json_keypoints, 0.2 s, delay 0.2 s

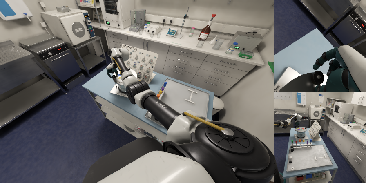R 683 -104 183, 0 0 -100, 66 75 0, 16, tips 3 25 125, 27 66 126, 7 45 70, -10 42 62, -22 41 56. Base. Head -25 50. Camera 63 -35 688, 58 -27 -77, -42 -91 0
{"arm": {"points": [683.0, -104.3, 302.5, 671.2, -117.8, 182.5, 694.7, -90.8, 182.5], "thumb": [3.3, 24.6, 125.0], "index": [27.4, 66.0, 126.4], "middle": [6.7, 44.7, 70.0], "ring": [-9.8, 41.9, 61.9], "little": [-21.9, 40.7, 55.5]}, "base": [0.0, 0.0, 0.000], "head": [-0.437, 0.871]}

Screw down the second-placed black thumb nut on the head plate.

{"arm": {"points": [683.1, -104.2, 302.7, 676.5, -111.8, 182.7, 689.7, -96.7, 182.7], "thumb": [6.2, 40.4, 124.3], "index": [25.7, 49.5, 123.6], "middle": [6.7, 44.6, 70.0], "ring": [-9.8, 41.8, 61.2], "little": [-21.7, 40.7, 55.6]}, "base": [0.0, -0.1, 0.000], "head": [-0.435, 0.872]}
